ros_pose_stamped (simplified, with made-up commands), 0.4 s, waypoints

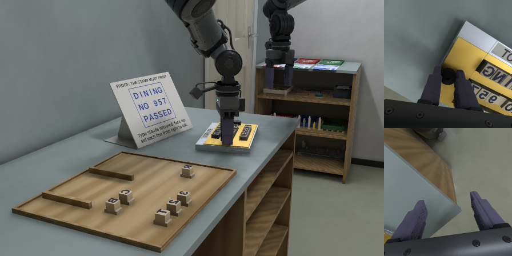R 249 -309 113, 0 0 -100, -59 -81 0, 74. L 275 156 36, 0 0 -100, 48 -88 0, 25. Base. Camera -101 1183 382, 41 -87 -28, -91 -42 -1
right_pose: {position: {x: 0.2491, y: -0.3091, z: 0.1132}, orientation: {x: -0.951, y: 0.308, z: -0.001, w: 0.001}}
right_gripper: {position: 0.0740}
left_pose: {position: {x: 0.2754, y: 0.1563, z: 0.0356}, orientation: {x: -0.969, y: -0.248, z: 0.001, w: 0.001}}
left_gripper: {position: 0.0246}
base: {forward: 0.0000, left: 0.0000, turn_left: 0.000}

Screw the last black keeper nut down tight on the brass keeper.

right_pose: {position: {x: 0.2494, y: -0.3089, z: 0.1132}, orientation: {x: -0.951, y: 0.308, z: -0.001, w: 0.001}}
left_pose: {position: {x: 0.2754, y: 0.1564, z: 0.0355}, orientation: {x: -0.980, y: 0.199, z: 0.001, w: 0.001}}
left_gripper: {position: 0.0147}
base: {forward: 0.0001, left: 0.0001, turn_left: 0.000}
